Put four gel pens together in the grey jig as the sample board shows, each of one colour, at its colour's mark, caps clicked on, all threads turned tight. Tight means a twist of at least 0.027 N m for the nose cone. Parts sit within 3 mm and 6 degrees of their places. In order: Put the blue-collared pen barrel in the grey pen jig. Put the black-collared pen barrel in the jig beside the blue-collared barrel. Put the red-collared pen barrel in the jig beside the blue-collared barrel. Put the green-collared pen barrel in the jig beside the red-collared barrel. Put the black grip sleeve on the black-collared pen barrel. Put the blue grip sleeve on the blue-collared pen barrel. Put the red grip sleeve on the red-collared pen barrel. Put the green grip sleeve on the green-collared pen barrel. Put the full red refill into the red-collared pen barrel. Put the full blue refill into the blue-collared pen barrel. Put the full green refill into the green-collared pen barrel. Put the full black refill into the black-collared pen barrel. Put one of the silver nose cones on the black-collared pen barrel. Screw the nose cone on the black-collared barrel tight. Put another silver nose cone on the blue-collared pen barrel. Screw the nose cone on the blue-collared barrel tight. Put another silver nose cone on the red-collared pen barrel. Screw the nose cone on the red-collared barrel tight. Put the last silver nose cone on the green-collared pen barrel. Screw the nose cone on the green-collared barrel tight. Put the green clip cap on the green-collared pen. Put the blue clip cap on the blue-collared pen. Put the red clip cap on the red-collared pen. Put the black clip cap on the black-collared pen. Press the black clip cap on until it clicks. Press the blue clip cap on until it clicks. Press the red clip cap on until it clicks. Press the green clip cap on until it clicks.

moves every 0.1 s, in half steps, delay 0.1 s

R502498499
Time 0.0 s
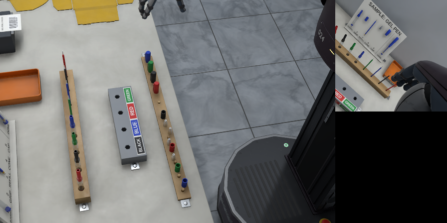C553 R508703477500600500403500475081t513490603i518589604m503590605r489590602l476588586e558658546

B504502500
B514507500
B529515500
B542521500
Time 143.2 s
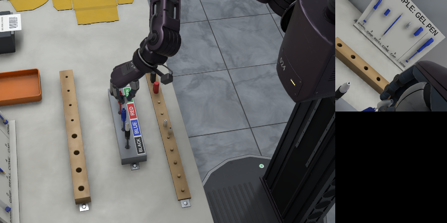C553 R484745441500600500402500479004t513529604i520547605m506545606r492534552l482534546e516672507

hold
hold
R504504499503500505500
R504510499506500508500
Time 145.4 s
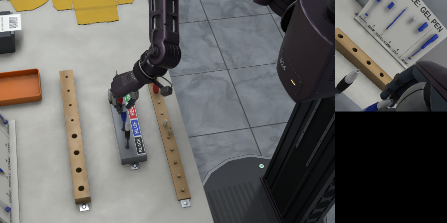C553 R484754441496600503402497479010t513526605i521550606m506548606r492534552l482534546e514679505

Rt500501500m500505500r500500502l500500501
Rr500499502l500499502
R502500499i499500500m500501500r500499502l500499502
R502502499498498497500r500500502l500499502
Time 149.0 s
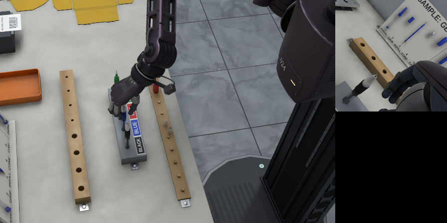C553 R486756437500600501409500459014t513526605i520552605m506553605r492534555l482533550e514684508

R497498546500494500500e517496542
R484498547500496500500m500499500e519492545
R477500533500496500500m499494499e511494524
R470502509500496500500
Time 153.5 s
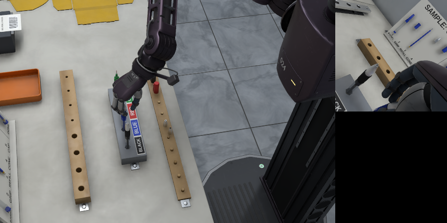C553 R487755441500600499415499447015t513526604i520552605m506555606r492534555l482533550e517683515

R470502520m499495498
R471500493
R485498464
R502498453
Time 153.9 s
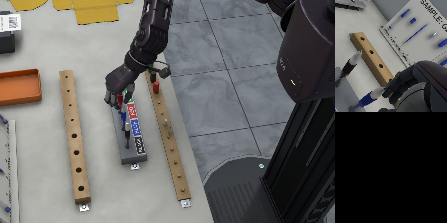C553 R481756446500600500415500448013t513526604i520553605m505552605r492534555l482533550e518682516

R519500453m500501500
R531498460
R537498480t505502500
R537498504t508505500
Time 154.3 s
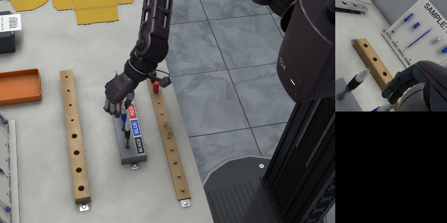C553 R483756438500600500415500448018t507522605i520552605m505553605r492534555l482533550e515683510

R519500531t502502500e513496533
R500500543
R483500546t499500500
R475500541m500497500
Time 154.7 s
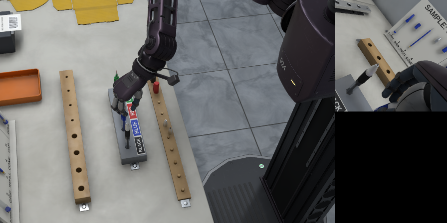C553 R487756441500600499415499447015t513527605i520552605m505555605r492534555l482533550e517682514

R472500519m500494499
R475500495m500498500
R495500472
R513498467
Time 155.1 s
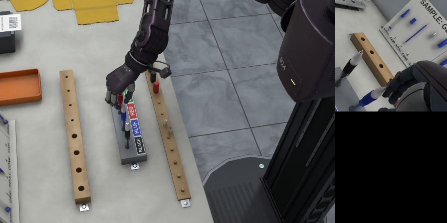C553 R482756446500600500415500448013t513527605i520553605m505552605r492534555l482533550e518682517

R519498478
hold
R504500499
hold
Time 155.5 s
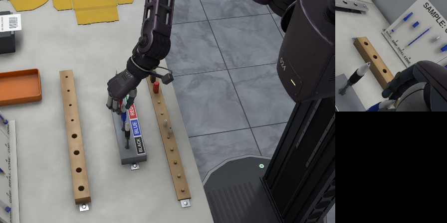C553 R484756441500600500415500448013t513526605i520552605m505552605r492534555l482533550e516683514

hold
hold
Rt500505500i500496500m500495500
R504500499
Rt500505500i500496500m500495500
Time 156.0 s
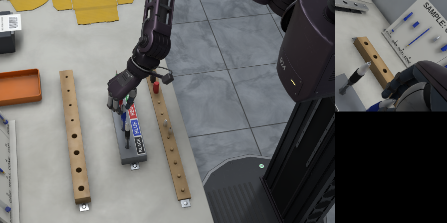C553 R484756441500600500415500448009t513529605i520550605m505550605r492534555l482533550e516683514

Rt500501500i500495500m500495500
R502500499t500504499i499499500m500498499
R502500499500502500500t501512495i499497498m500496497r500500499l501501499
R502500499500514500500t502519492i498494497m499494496r500500497l501500498
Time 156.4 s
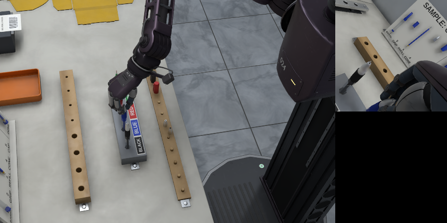C553 R484756441500600500415500448005t513530605i520548606m505547606r492534555l482533550e517683514

R502500499500530500500t502518493i498492497m499492496l501500498e494500485
R502500499500540500500t501516494l500500498
R502500499501544502500r499500498l500500498
R502500499500544500500r499500498l500500498
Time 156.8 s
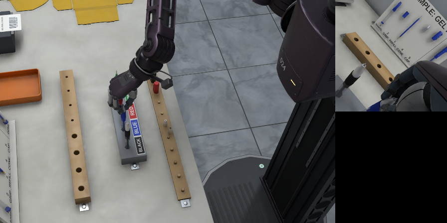C553 R484756441500600500406500465003t512532604i519548605m504548605r492534552l482533547e516683511

R502500499500544500500t504516494i499493497m500491495r500500498
R502500499502544499500r500500498l500501498
R502500499502544499500e490498464
R502500499500544500500e491482455
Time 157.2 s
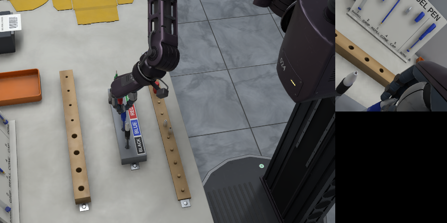C553 R484756441500600500400500494002t510532604i520546604m505548605r492534549l482534545e514685506

R503500498501544502500t506516494r500501498l500501499e493468447
R503500498501546502500e495460440
R502500499502546499500e498460441
R502500499502544499500e502462438
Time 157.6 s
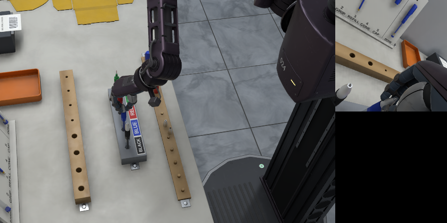C553 R484756441500600500403500523002t510533604i520547604m505548605r492535548l482535543e512680497

R502500499500544500500e504464439
R502500499500544500500t509516494r500501499l500500499e506468435
R502498499500542500500e508470441
R502498499500528500500
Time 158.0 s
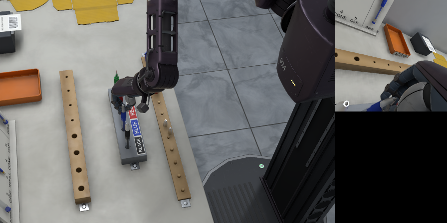C553 R484756441500600500414500550001t509533604i520547605m505546604r492535547l482535543e513673485

hold
Rt510516494i498492497m500495498
Rt511516494i498491497m500499500
Ri497490496
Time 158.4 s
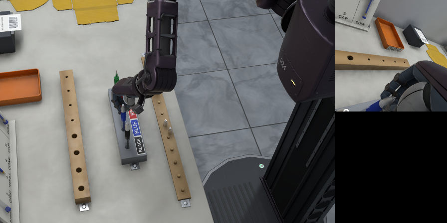C553 R484756441500600500418500558000t509534603i520548605m505542602r492536547l481535542e514671481

Rt506508497i498495498
Rt499500500i500499500
Rt500498500i500502500m500502500
Rt500496500i500504500m500504500
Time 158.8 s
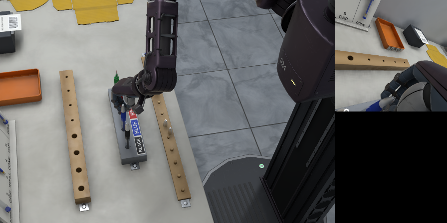C553 R484756441500600500418500558001t508533604i521549605m504542603r492536547l481535542e514671481

Rt502489500i501510500m500513501r500500501l500500501
Rt503486500i500511500m500517502r500499505l501499504
Rt503491500i499506500m501512502r500499504l500499503
Ri499501500l501498503
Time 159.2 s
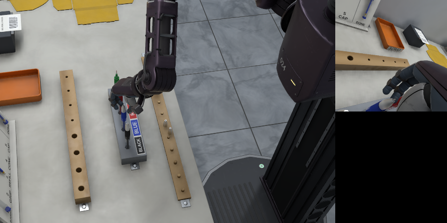C553 R484756441500600500418500558024t511521604i521560605m505557604r492535550l482534545e514671481

Rt501500501r500498503l500499504
hold
hold
R503496498t501500500r500500502
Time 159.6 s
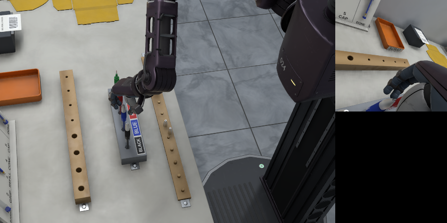C553 R484756441500600500418500558027t512520605i520559605m505559605r492533553l482533549e514671481

R503490498500494500500l501500501
R503480498501484502500
R504464499501474502500r500501501e511468519
R510450500500470500500e516456528
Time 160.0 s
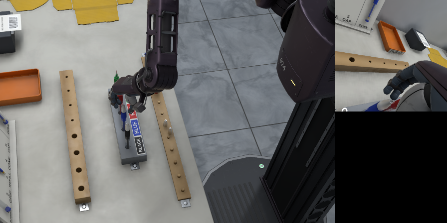C553 R484754441500600500415500552027t513520605i520559605m505559605r492533555l482533550e514670482

R533446502500468500500
R567458503500470500500
R589486502500470500500
R593524502502470499500
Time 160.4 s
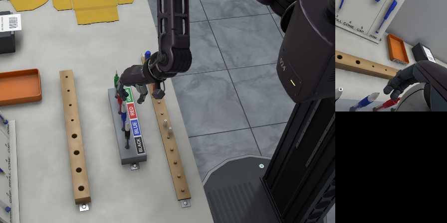C553 R492745442499600500406500534027t513520605i520559605m505559605r492534555l482533550e517661487

R580558501502470499500e487526487
R566580501502470499500e478548479
R559588501499468498500e477564477
R554592502499468498500e476574480
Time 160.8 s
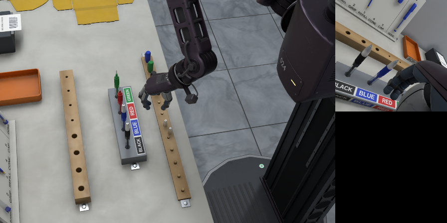C553 R506756442500600501401500514027t513520605i520559605m505559605r492534555l482533550e516665486

R547584502500470500500e479570483
R539572500500470500500e485566486
R529556500500470500500e488552503
R519540499500470500500e491546523
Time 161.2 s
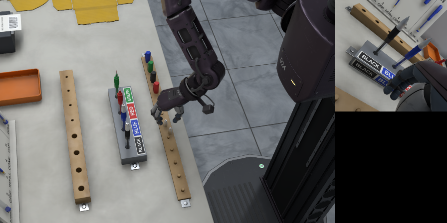C553 R515772443500600500400500493027t513520605i520559605m505559605r492534555l482533550e512678483

R510524500500476500500e496536527
R506510501500486500500
hold
hold
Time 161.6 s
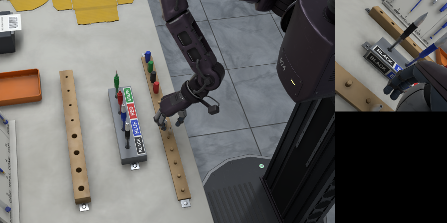C553 R517776443500600500402500480027t513520605i520559605m505559605r492534555l482533550e511685486

hold
R501514497t500505500i500495500m500496501
R501530497e498538504
R501536497t500505500i500495500m500495500e498550511
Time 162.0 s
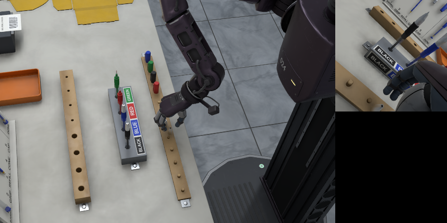C553 R517778443500600500402500480022t513522605i520557605m505557605r492534555l482533550e511686486

R502528499t500504500i500495500m500494500e499542516
R502516499t500504500i500495500m500494500
Rt500505500i500495500m500495500
Rt500505500i500494500m500494500
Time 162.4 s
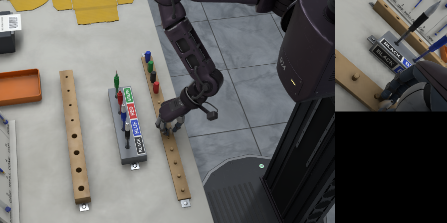C553 R516782443500600500402500480011t513527605i520550605m505550606r492534555l482533550e510693488

Rt500505500i500494500m500494500
Rt500501500i500496500m500498500
Rt500506498i499497498m500498498r500500499l500500499
Ri499498498r500500498l500500498
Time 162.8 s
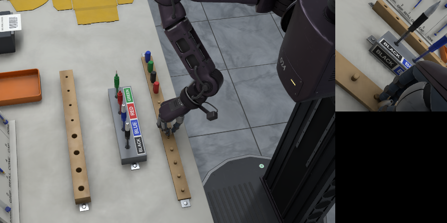C553 R516782443500600500402500480006t513529605i521547606m506547606r492534555l482533550e510693488

Rr500500497
Rt501505498l500500498
R502492499
R502480499
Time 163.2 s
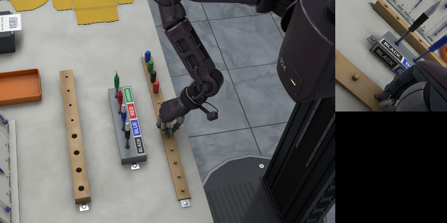C553 R517782443500600500402500480005t513530604i520548605m506548605r492534552l482533548e510693488

R497462499r499501499l500501499
R493446500
R482428505e508426526
R467414513e517410539
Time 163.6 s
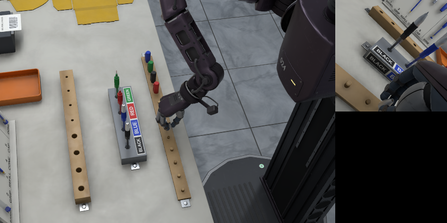C553 R516775443500600500402500480005t513530604i520548605m506548605r491534551l482534547e511688490

R454406517e525416565
R448404519e530440591
R443406519e533468598
R437408521e535478594
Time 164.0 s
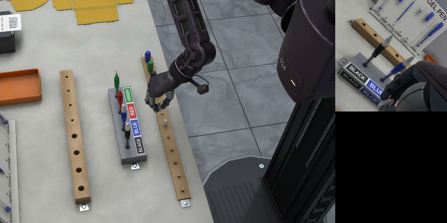C553 R506757447500600500402500480005t513530604i520548605m506548605r491534551l482534547e515673501

R428424525e533494580
R417444528e526510567
R417470530e517524549
R424492527
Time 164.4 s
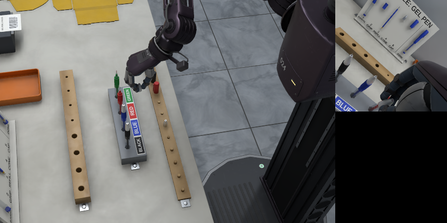C553 R492744452500600500402500480005t513530604i520548605m506548605r491534551l482534547e521672517

R441508521
R463516513
R480514506
hold
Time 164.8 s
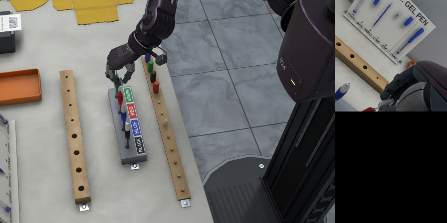C553 R481745456501600500402501480005t513530604i520548605m506548605r491534551l482534547e522675521

hold
hold
hold
hold
R504504499502500506500
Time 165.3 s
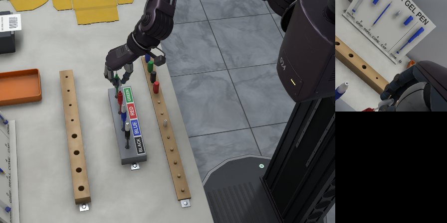C553 R481746456500600500402500480005t513530604i520548605m506548605r491534551l482534547e521676521

R506508498501500509500
R506514498501500509500
R503516498e498520504
R502520499e498524508
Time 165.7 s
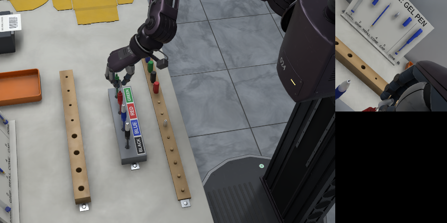C553 R481748456496600501402496480005t513530604i520548605m506548605r491534551l482534547e521677521

R502524499e497530507
R503524501
R502522499
R502516499
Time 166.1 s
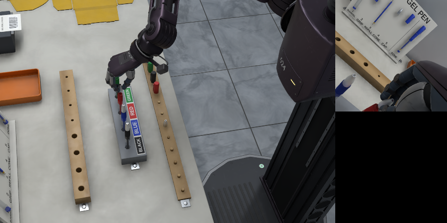C553 R481752456495600501402496480005t513530604i520548605m506548605r491534551l482534547e520682522

R503512498
hold
R502502499
hold
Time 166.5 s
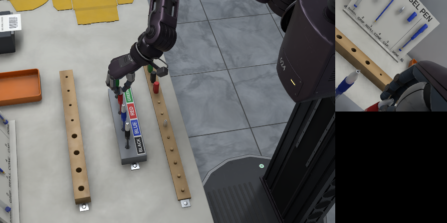C553 R481754456495600501402496480005t513530604i520548605m506548605r491534551l482534547e520684521

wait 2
Rt500502500i500499500m500499500
Rt500499500i500499500m500499500
Rt500498500i500502500m500502500
Rt500497500i500504500m500504500
hold
Rt500499500i500503500m500503500r500500501l500500501
Rr500500502
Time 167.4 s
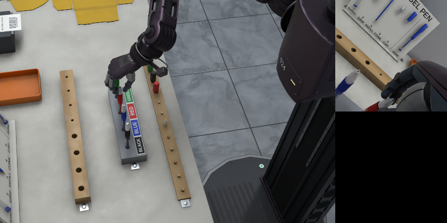C553 R481754456495600501402496480012t513527604i520551605m506551606r491534551l482534547e520684521

Rt500499500l500500501
R502498499499500498500r500500502l500500501
R502500499499498496500r500500502l500500501
R495504496499498496500
R481506494501498494500
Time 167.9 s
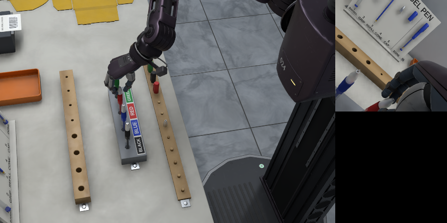C553 R481754456497600500402497479014t513526604i520552605m506552606r491534554l481534548e520684522

R482506481499498496500l501500501
R496504466499496496500
R518502466499496498500
R531500486500496500500t501503500l500499501
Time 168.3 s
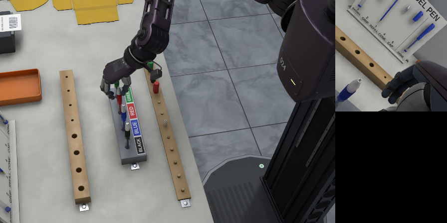C553 R479756452500600500403500477015t512524605i520552605m506552606r491534555l482534549e518684518

R533498513501496502500t500501500e511496524
R522498536500496500500e519494535
R504498545500494500500
R492500549m499499499
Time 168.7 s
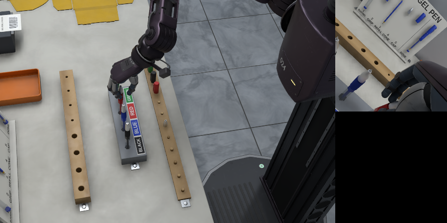C553 R484756455500600500403500474016t513526605i520552605m506556607r491534555l482533550e520684521

R483500538500496500500m498494498
R471500515500496500500i498496499m499497499
R473498485500494500500i498495499
R483498461i499499500
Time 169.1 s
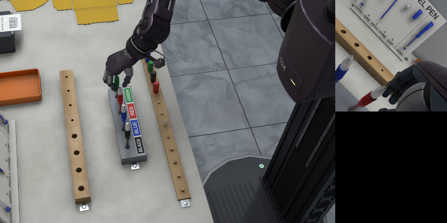C553 R479756461500600500404500471014t513526605i520553605m505552605r491534555l482533550e523684526

R501500451501496502500m500501500
R514500449501496502500e480494460
R526498463500496500500e489494476
R534498486500496500500t505505499
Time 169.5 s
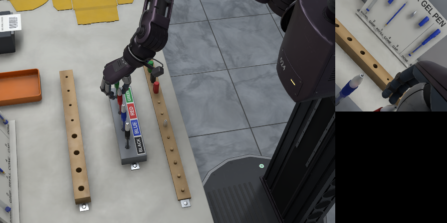C553 R480756452500600500405500468018t510523605i519553606m505553605r491534555l482533550e519684520

R530500516500496500500
R518498536498494501500
R500498546
R489498548500496500500m500498500e527512547
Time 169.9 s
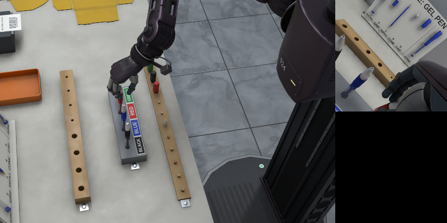C553 R484755455500600500406499465015t513527604i519553606m505557606r491534555l482533550e521684523

R479500536502496499500e518514529
R469500511502496499500t500499500
R474500479500496500500i500495499
R486500459500496500500i500499500
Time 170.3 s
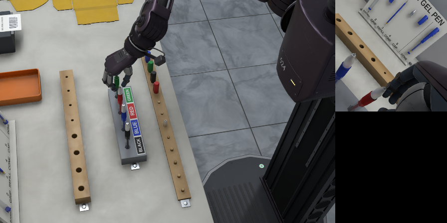C553 R479756460500600500407500463014t513526604i520553606m505552605r491534555l482533550e524685528

R505500451500494500500
R518498452
R530498465500496500500
R535498488501496502500t505506500
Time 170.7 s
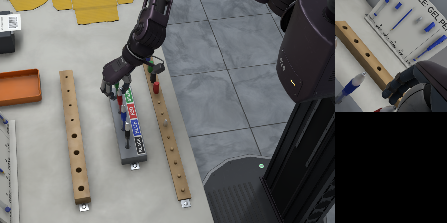C553 R480756452500600500408500460017t511522605i520552606m505552605r491534555l482533550e520686522

R530500519501494502500t501503500
R514498539e522496536
R497498546500496500500
R484500547500496500500t500499500
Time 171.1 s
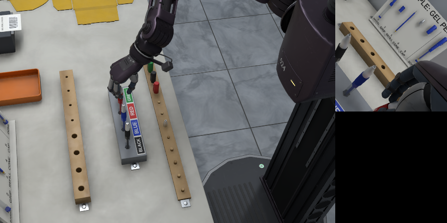C553 R484755455499600500410499457015t513527604i520552606m505557607r491534555l482533550e522686525

R477500533499496498500m500495498
R470500509500496500500i499496499
R475498478500496500500i499495498
R488500457500494500500i500499499
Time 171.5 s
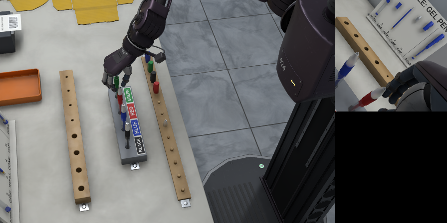C553 R479756460500600500411500455014t513526604i520553606m505552605r491534555l482533550e524685529

R508500451
R523500453500496500500
R533498467500496500500t502502500e490498482
R536498492501494502500t505506499e503496505
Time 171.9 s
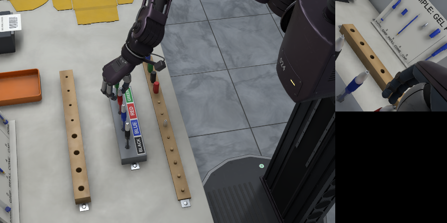C553 R480756452500600500412500452017t511522605i520552605m505552605r491534555l482533550e521685523

R526500521t501503500
R510500539500496500500t500501500
R493498546499496498500
R480498545500496500500t500499500
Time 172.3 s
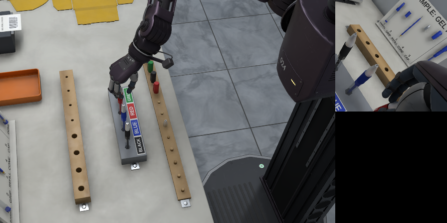C553 R484755455500600500414500449014t513527604i520552605m506555606r491534555l482533550e523685526

R480502538500496500500
R487502523
R497500509i499495499
hold
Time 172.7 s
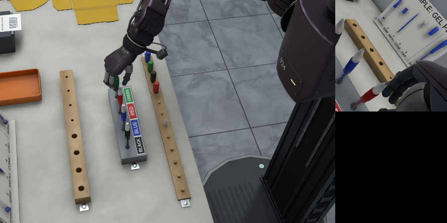C553 R480756462500600499415500447014t513526604i520553605m505552605r491534555l482533550e526685531

hold
hold
Ri500501500
R495500493
